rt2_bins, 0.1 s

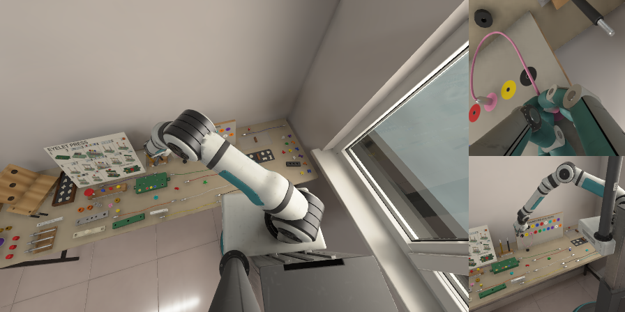R 544 537 202, 59 12 -80, 79 15 60, 32, tips 0 28 100, 3 -5 142, 14 17 145, -13 17 147, -8 -5 145. Base. Camera 0 183 997, 48 -4 -87, -8 -100 0

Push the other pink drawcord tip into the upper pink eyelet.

0 128 128 129 128 128 128 180 128 128 128 128 128 128 129 130 129 129 131 128 128 128 128 128 128 128
